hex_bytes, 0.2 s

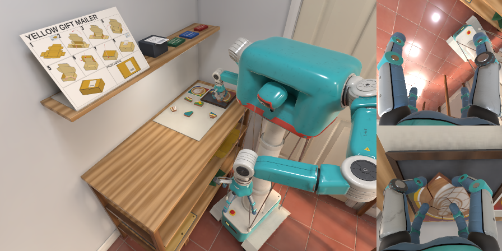R 201 918 1359, 11 98 16, -18 -14 98, 59, tips 0 -36 123, 36 0 123, 0 36 124, -36 0 123. L 158 755 420, 0 100 0, -64 0 77, 126, tips 0 73 123, 73 0 123, 0 -73 123, -73 0 123. Base. Camera 1797, -3 66 75, 100 5 0

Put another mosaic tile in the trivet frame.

8CD6B877285C85971A8118008008008008008008008008008008008007FB8007FE800800800000800800800800800800800800800800800800800800800
